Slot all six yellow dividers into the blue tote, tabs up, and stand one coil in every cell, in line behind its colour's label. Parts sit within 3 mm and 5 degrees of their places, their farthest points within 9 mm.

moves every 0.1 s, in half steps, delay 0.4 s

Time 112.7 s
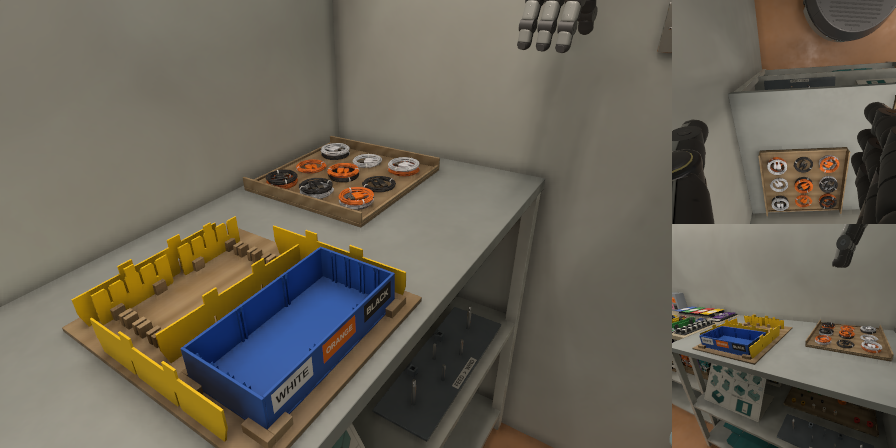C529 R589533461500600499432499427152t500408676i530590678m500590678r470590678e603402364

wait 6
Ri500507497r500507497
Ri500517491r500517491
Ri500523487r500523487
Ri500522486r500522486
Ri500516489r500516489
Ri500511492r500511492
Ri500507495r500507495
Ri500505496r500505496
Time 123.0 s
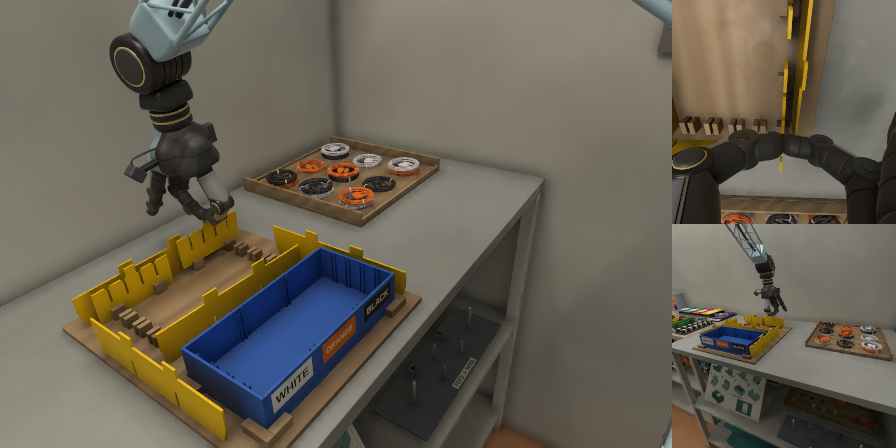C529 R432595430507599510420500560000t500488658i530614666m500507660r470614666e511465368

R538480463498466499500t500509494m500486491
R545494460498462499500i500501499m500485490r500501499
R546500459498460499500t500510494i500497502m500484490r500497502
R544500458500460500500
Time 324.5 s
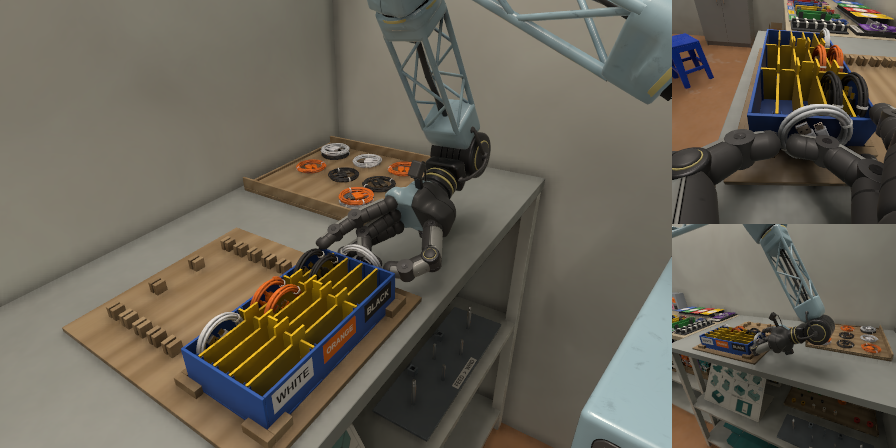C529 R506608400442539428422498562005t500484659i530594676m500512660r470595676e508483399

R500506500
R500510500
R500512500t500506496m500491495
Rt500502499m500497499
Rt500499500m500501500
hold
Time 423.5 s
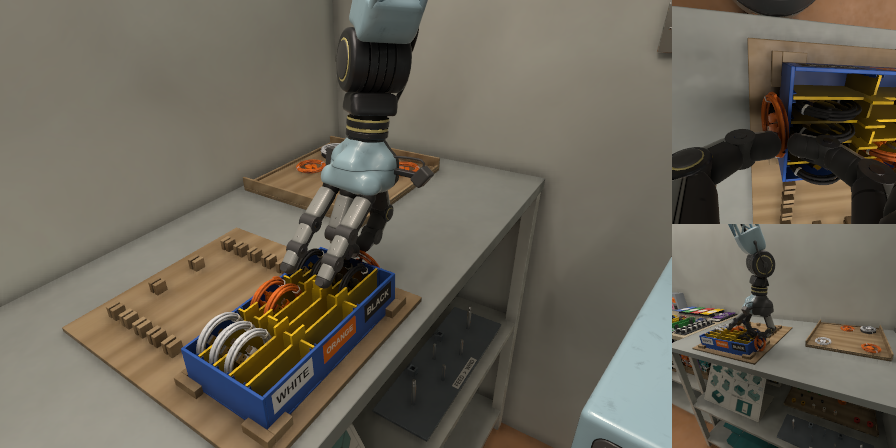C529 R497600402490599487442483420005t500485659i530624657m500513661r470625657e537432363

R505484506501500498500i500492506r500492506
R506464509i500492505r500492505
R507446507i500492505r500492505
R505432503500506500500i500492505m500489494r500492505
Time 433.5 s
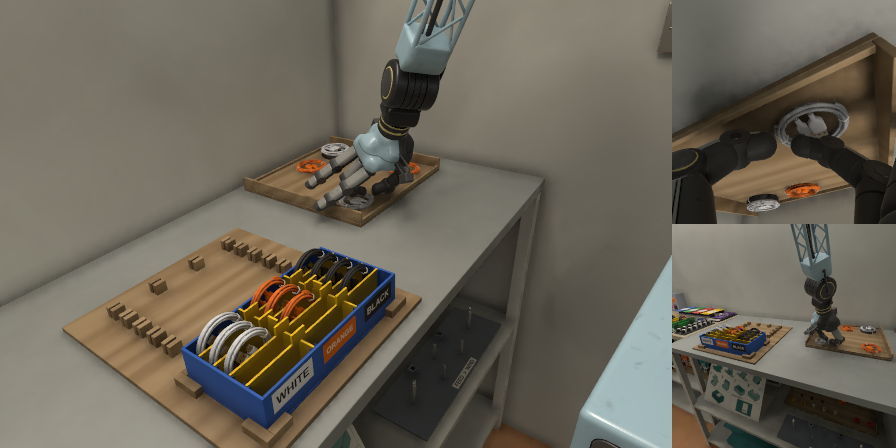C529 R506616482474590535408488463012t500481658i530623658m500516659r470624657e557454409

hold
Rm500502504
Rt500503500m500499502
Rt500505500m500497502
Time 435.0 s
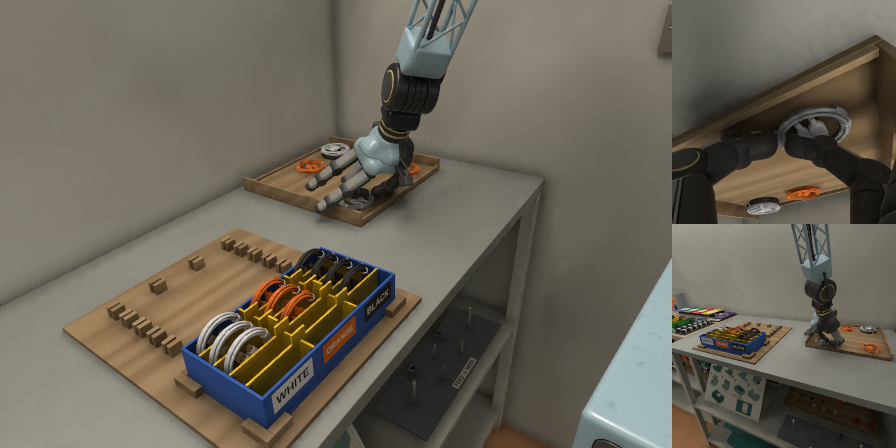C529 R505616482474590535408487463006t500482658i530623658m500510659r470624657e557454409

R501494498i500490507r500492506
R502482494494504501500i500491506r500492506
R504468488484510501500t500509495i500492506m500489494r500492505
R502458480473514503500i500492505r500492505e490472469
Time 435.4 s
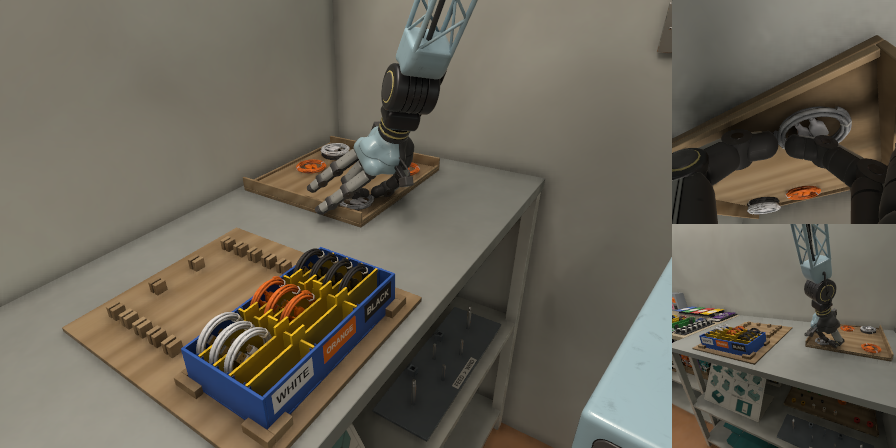C529 R506616482474590535408488463005t500482658i530618663m500511659r470618663e557454409

R499458470468516504500t500507496i500492505m500489494r500492505
R499460460465518505500t500508496i500497502m500488493r500492505
R504464449463520504500i500496502r500493504
R502466438463520504500r500496502
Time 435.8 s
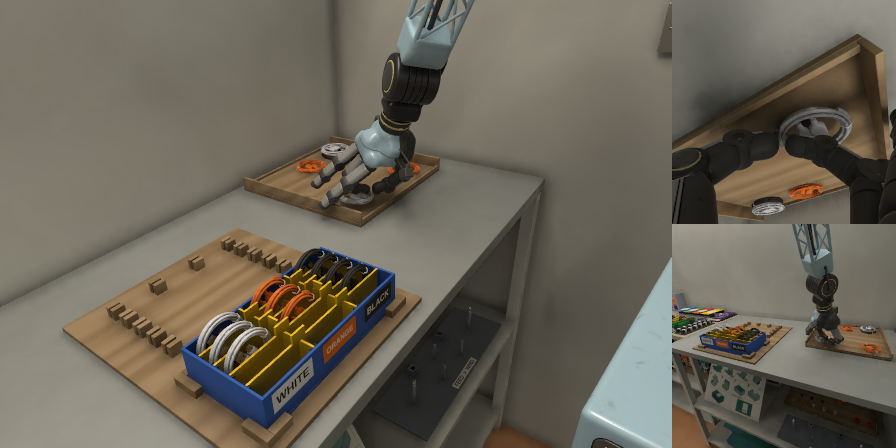C529 R506611480475593527406483470005t500483658i530609670m500511660r470608670e557451405

R503470429463520504500i500498501r500498501
R504474420462520505500i500497501r500498501
R504476413462520505500
R503480407462520505500
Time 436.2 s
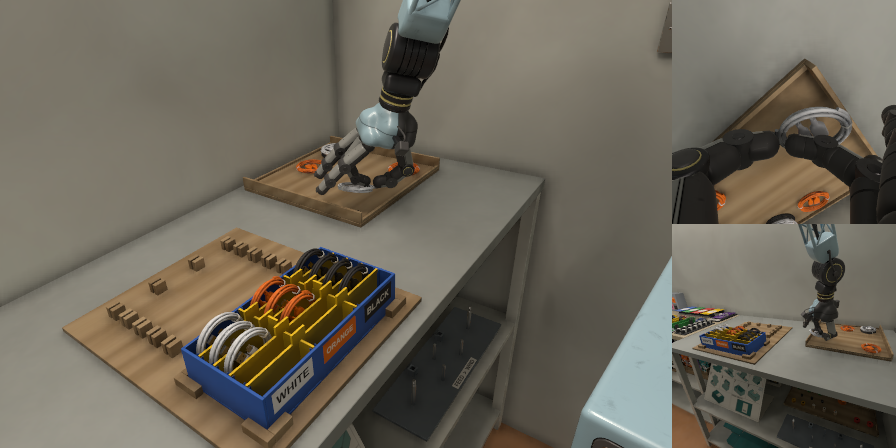C529 R506604470474596508404475488005t500483658i530602673m500511660r470600675e556446399

R501484403462518505500i500496501
R502490402462518505500
R504494400462520505500i500496501r500499500
R502496402462520505500
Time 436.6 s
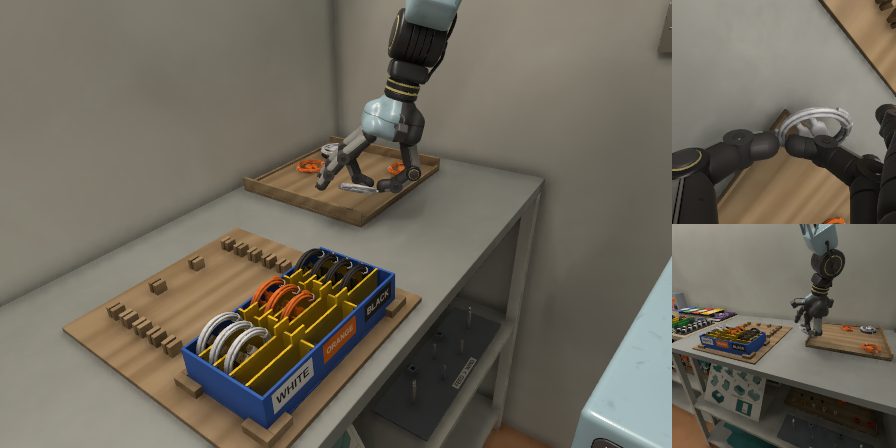C529 R507599452471595489404472508005t500483659i530599675m500511660r470598675e559442396

R501500403462520505500
R501504408462520505500r500498501e510508514
R500510412462518505500e510514521
R498514418461518507500e510522531
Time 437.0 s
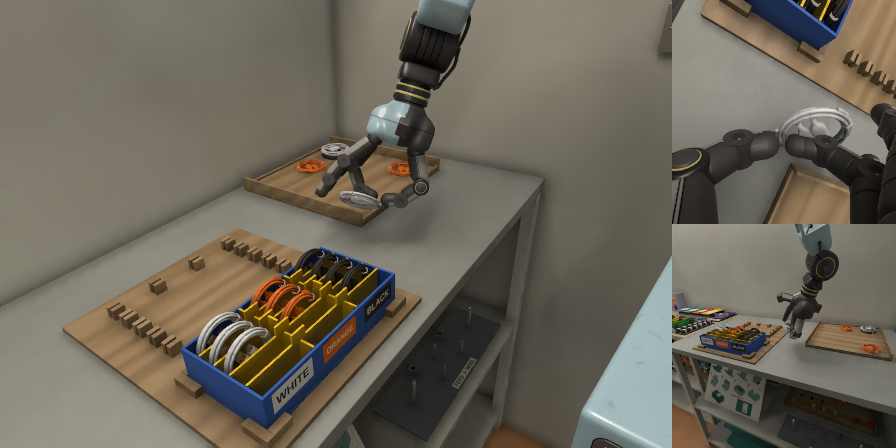C529 R507597432465589471408473528005t500483659i530594676m500511660r470597676e562440395

R497520427461520507500
R497524437462520505500
R496528446464520507500
R494530457467518506500t500506497m500489494r500499500
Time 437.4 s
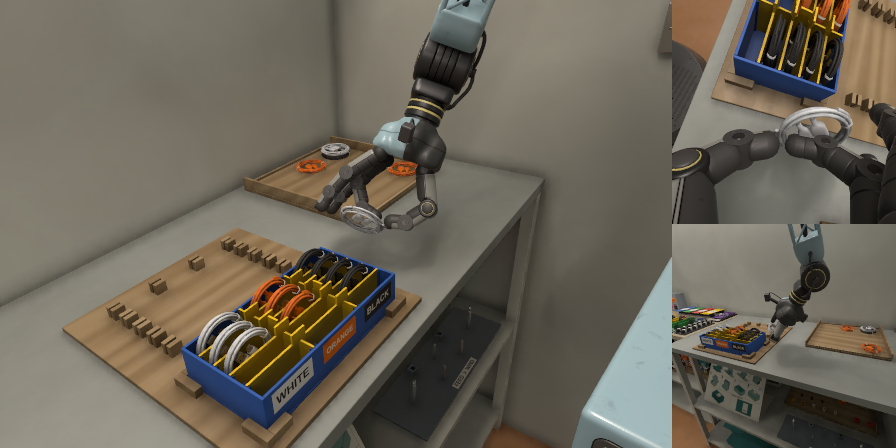C529 R507598414457578455414479546005t500483659i530594676m500511660r470595676e564442398

R496532468472514505500t500507496m500488492
R498530479482510502500m500489493
R500524490t500504498i500500501m500493496
R499514497i500501500r500501499
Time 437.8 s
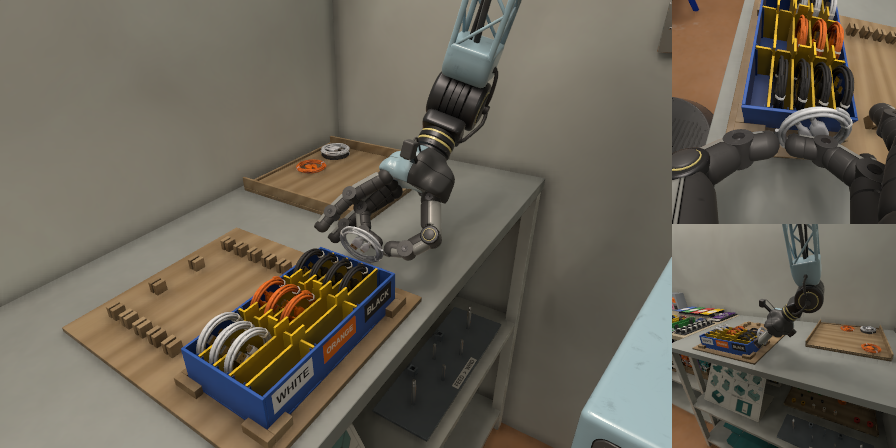C529 R506603403447564444422489562004t500483659i530594676m500511660r470595677e567451408

Ri500501500r500502499
R500504500500500500500t500505498m500492495
Rt500505497m500491494r500501500
Rt500506497m500490494r500499500
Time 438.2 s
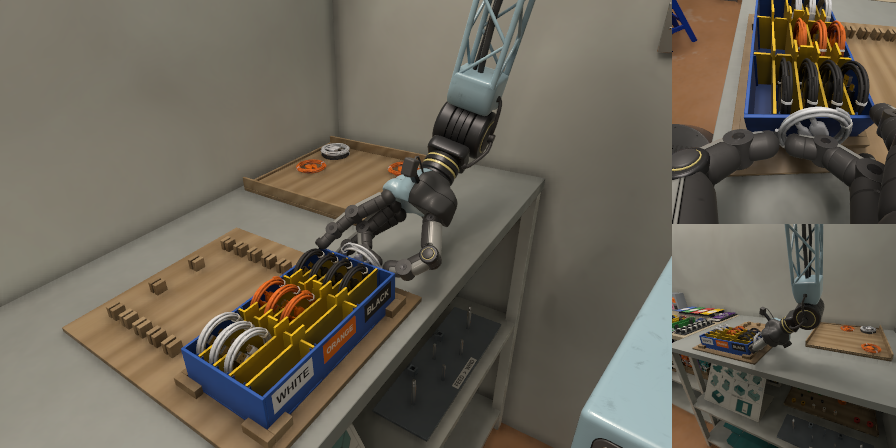C529 R505608400444558441425494566005t500483659i530595676m500511660r470594676e567457414

Rt500507496m500488492
R500502500i500499501
R500504500t500508496m500487492
R500506500
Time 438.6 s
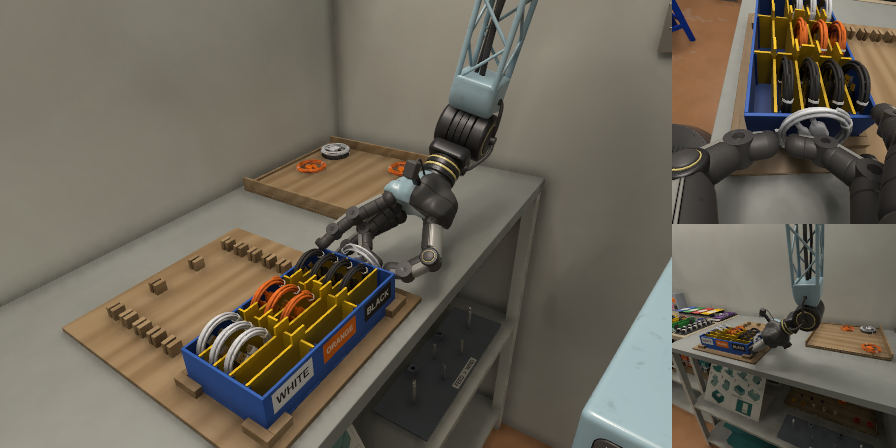C529 R505608400443558442425492566004t500483659i530596676m500511660r470596676e568457414

R500510500
R500512500
R500514500t500506497m500490494
Rt500502499i500499500m500497498
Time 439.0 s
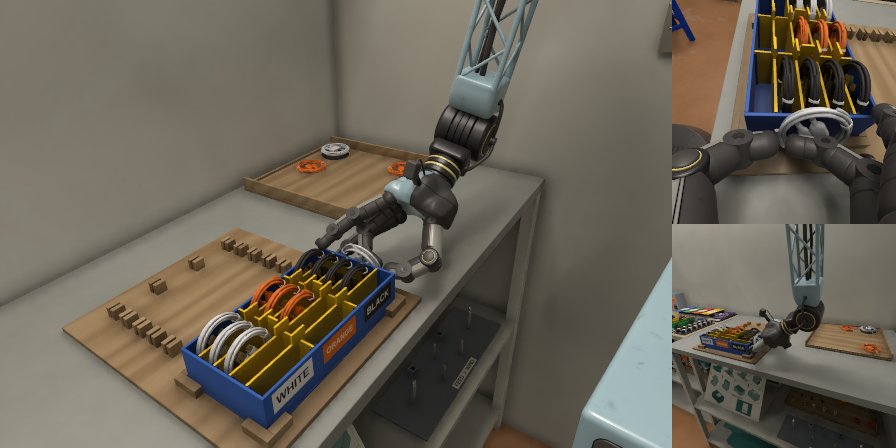C529 R505608400443558442425492566004t500483659i530596676m500511660r470594676e568457415

Rt500499500m500501500
hold
Rt500498500m500501500
Rt500498500m500502500
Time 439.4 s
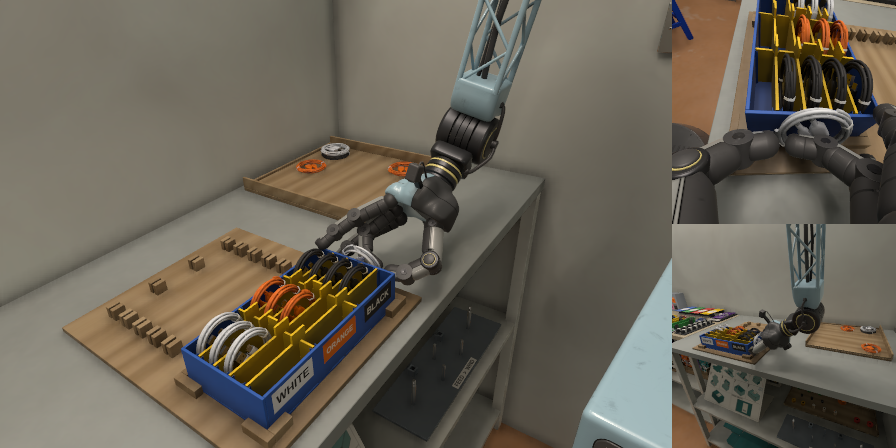C529 R505609400442557442425490565004t500483659i530598675m500511660r470594676e569458416

Rt500498500i500501500m500503500r500504498
Rm500503500
hold
R500508500t500498500i500501500m500503500
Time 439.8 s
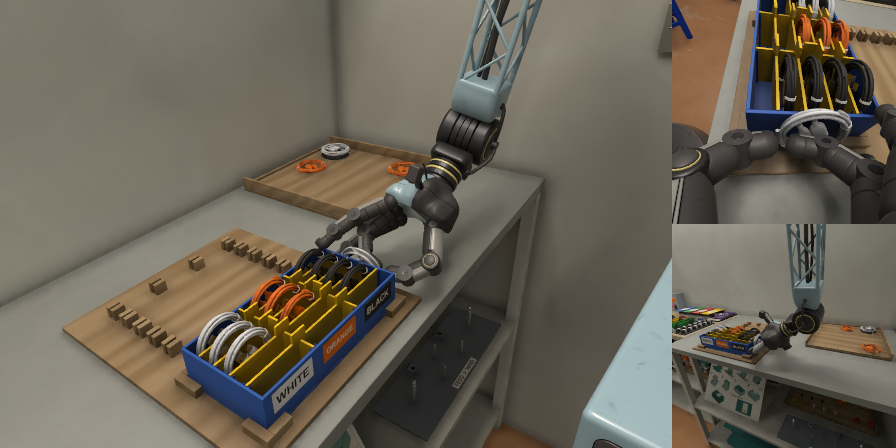C529 R505609400442557442425490565007t500482659i530598674m500512660r470594676e569459416

R502508501m500502500
R507508507496500492500
R511506515498498492500
R512500518502492494500
R507490515509484497500
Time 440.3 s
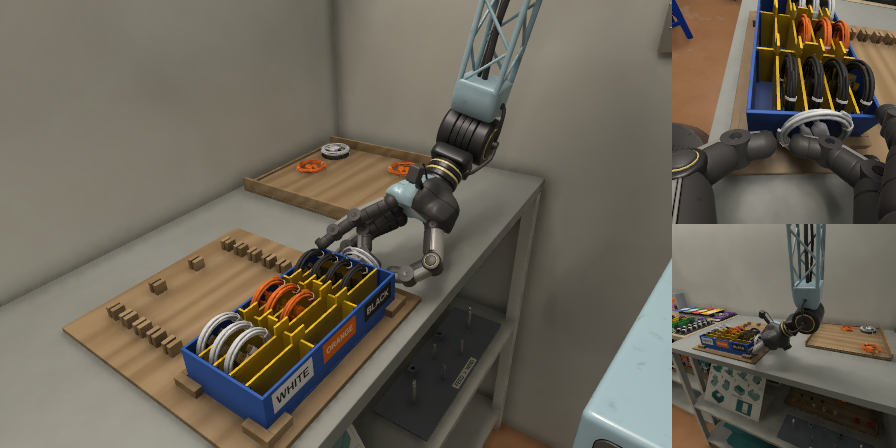C529 R506609400442557442425490565012t500480659i530600674m500516660r470598674e569459416

R504484512516476501500t500501500i500510494r500511495
R500482510521472505500t500501499i500516490r500514492
R497478508523470506500i500516489r500519488
R497478505523468506500i500514490r500516488
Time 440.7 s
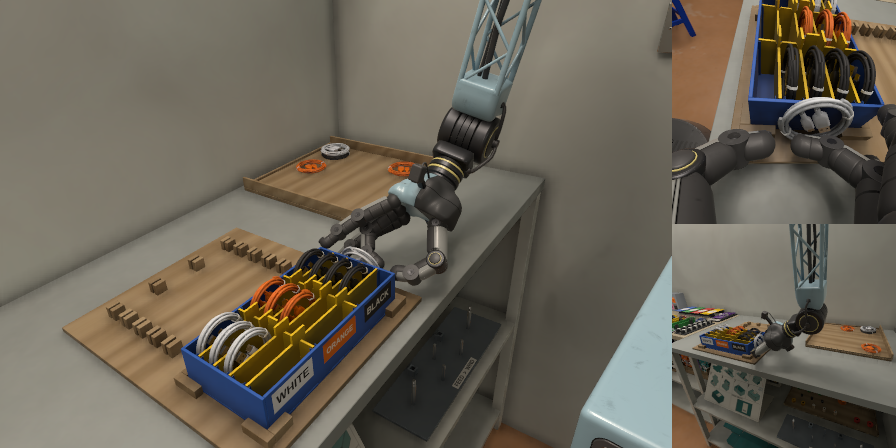C529 R508610403445559441422490562014t500479659i530601674m500517660r470598674e568458415

R494478505523466506500i500510492r500513491
R491480503524466507500i500507494r500507495
R489478502524468507500r500504497
R490478500524468507500i500503497
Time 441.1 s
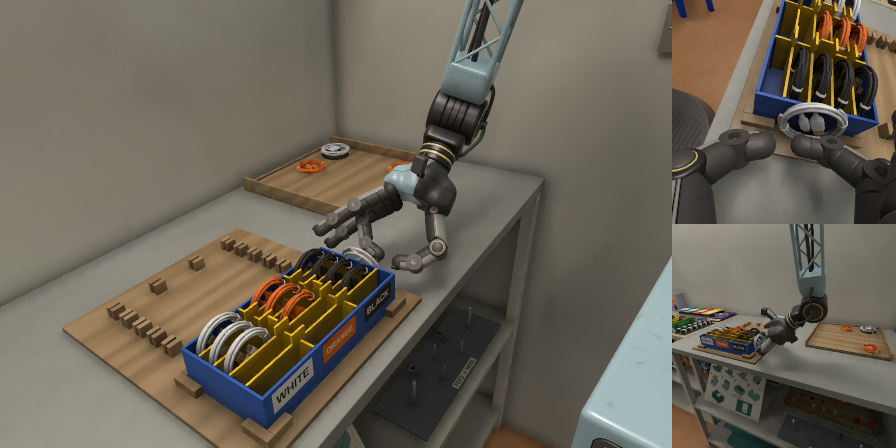C529 R508606404454566440413479544013t500480658i530615665m500517660r470614665e566452409

R488478499523468506500i500505496e481470460
R487480498523468506500e481472460
R485482497524468507500i500503497
R487482498524468507500
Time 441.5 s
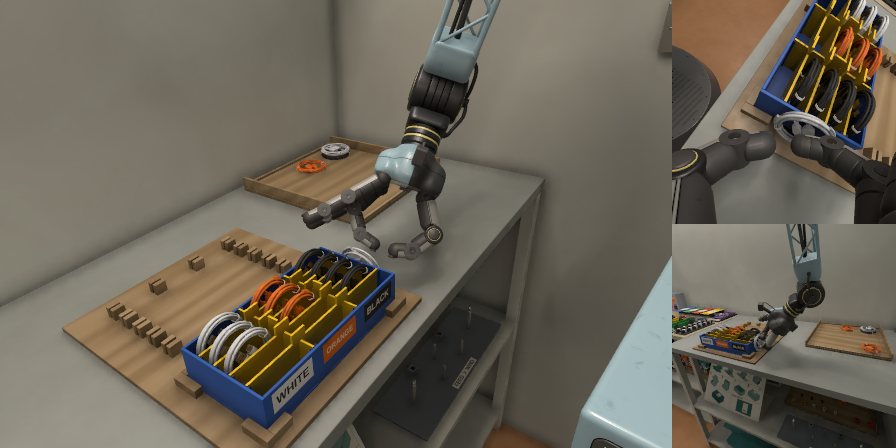C529 R507602405464574443407469518013t500480658i530621660m500517660r470624658e563446403

R487482498524468507500
R483484496523468506500
R485484494524468507500
R486486495524468507500
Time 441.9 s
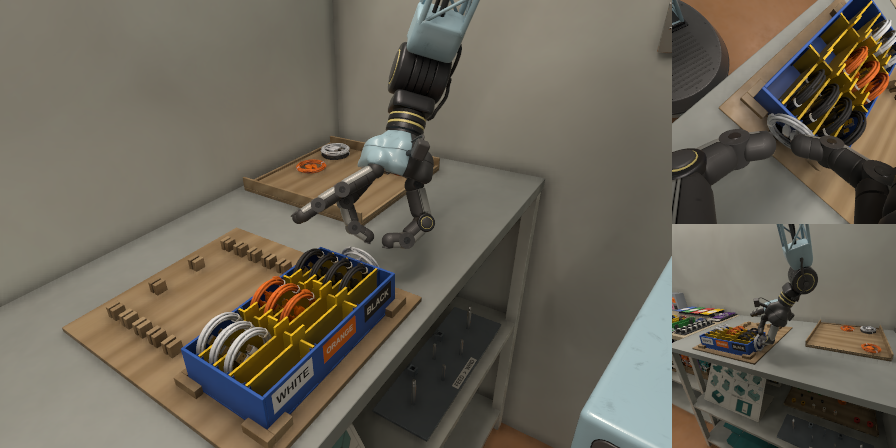C529 R504598405473581449407463491013t500480658i530625657m500517660r470624658e560441395

R486488495524468507500
R487490494523468506500
R489492495524468507500
R490494493524468507500
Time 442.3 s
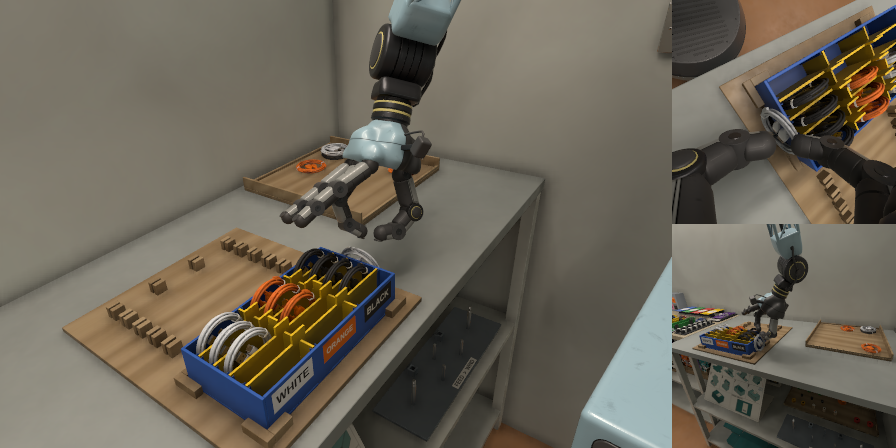C529 R501595405479588457414463464013t500480658i530625657m500517660r470624658e559436388

R490494493524470507500
R493496493521472505500
R496498495517478504500
R498500496510486502500
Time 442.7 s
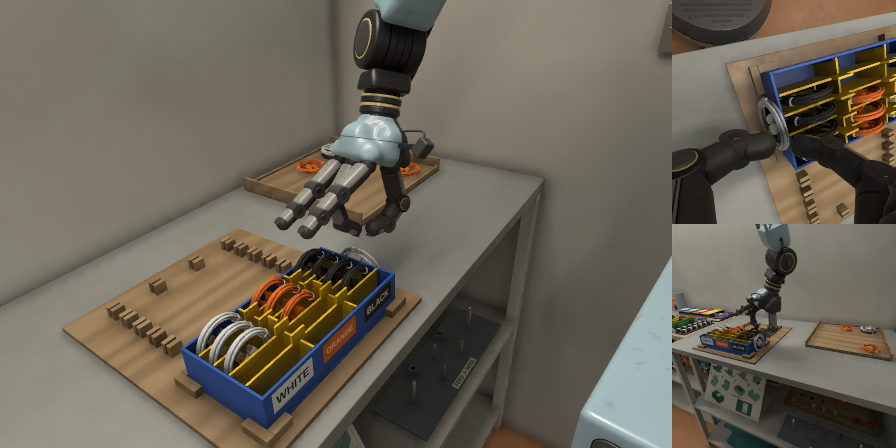C529 R499593404483593468427467440013t500480658i530625657m500517660r470624658e559432381

hold
R499498502502498501500
hold
R500500500
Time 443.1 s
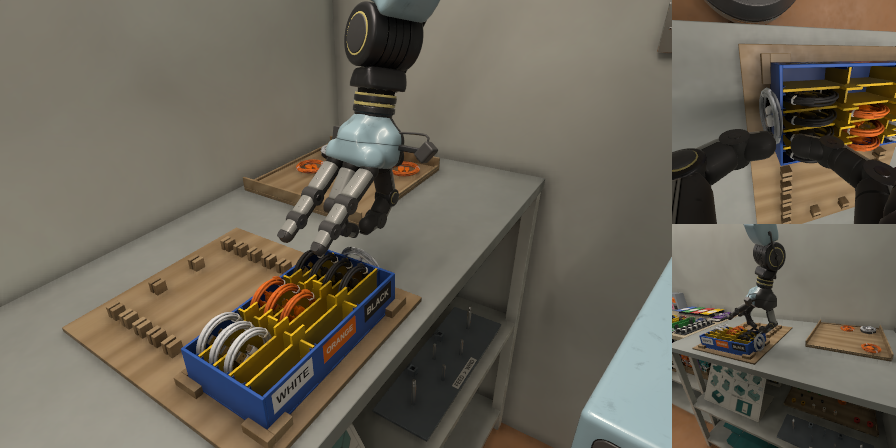C529 R498593403485596478441473424013t500480658i530625657m500517660r470624658e559430377

hold
R500504500
R500510500501500498500
R500518500
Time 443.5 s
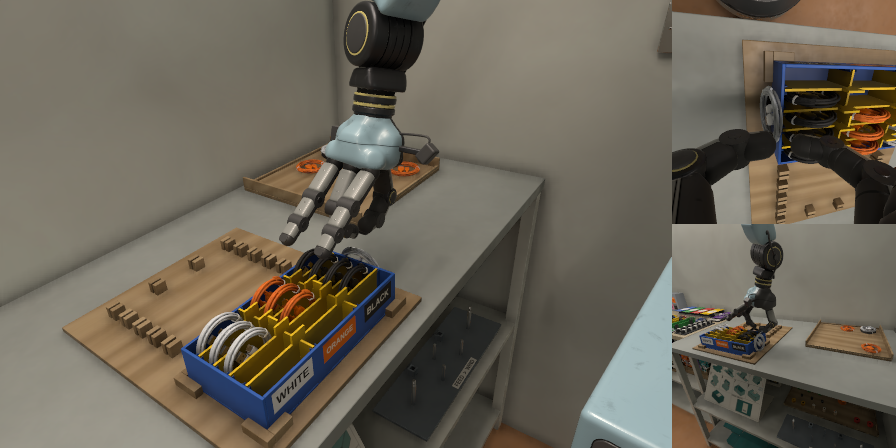C529 R498593403484597479442474423013t500480658i530625657m500517660r470624658e559430377

R499526497503498499500
R500526500503498499500
R500524500
R498518499
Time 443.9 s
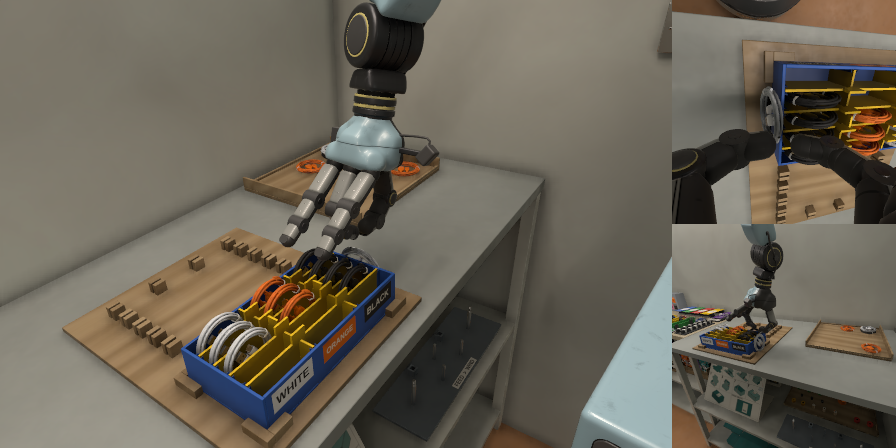C529 R498594403485597479442474423013t500480658i530625657m500517660r470624658e558431378

R501512498
R500506500
R500502500
hold
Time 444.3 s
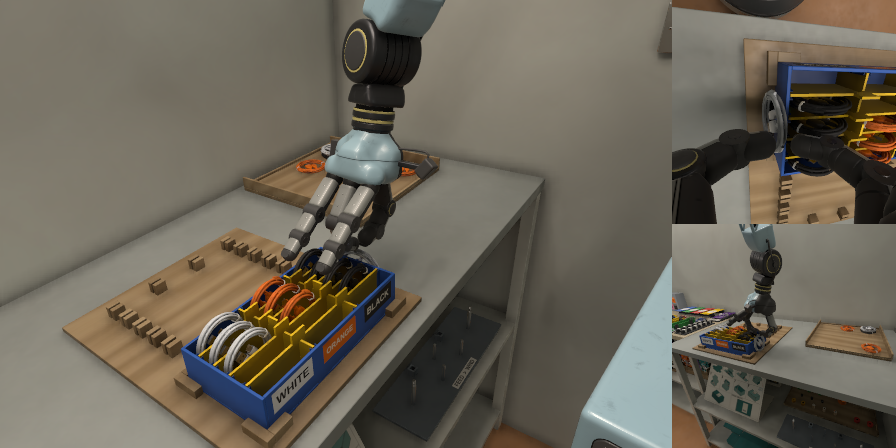C529 R497599403485597480443476422013t500480658i530625657m500517660r470624658e556433381

hold
Rt500502500m500498500
Rt500505500m500495500
hold
